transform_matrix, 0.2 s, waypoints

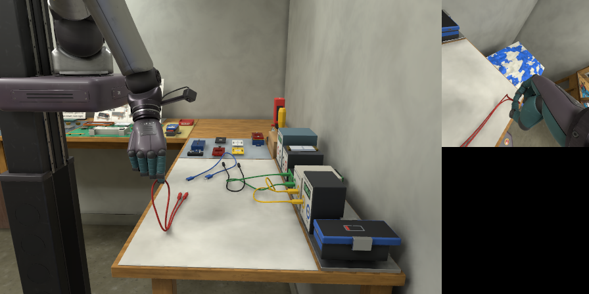R 287 -186 122, 4 7 -100, 22 -97 -6, 0, tips 18 39 107, 19 51 108, 7 45 63, -10 43 56, -22 42 51. Base. Camera 439 -809 377, -3 96 -27, 100 3 0
matrix: 0.973 0.225 0.043 0.287 0.221 -0.973 0.071 -0.186 0.058 -0.060 -0.997 0.122; gripper: 0.000; thumb: 0.018 0.039 0.107; index: 0.019 0.051 0.108; middle: 0.007 0.045 0.063; ring: -0.010 0.043 0.056; little: -0.022 0.042 0.051
base: 0.000 0.000 0.000

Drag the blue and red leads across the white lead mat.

matrix: 0.965 0.259 0.051 0.292 0.256 -0.965 0.048 -0.230 0.062 -0.033 -0.998 0.072; thumb: 0.020 0.056 0.095; index: 0.023 0.035 0.096; little: -0.021 0.042 0.051
